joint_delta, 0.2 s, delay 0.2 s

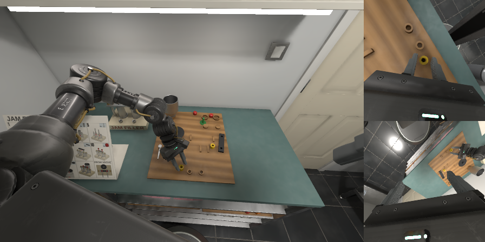R joints 151 41 -79 139 -68 59 -138, 266 -184 488, 11 16 -98, 20 96 18, 110. L joints 86 36 -117 112 -42 8 -134, 398 139 44, -23 -44 -87, -89 45 0, 34. Torso joints 811. Base. Head 21 46. Camera 125 29 648, 64 25 -72, 36 -93 0

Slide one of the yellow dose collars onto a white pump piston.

R500501500501500500500500 L481495495483508492484500 E499500
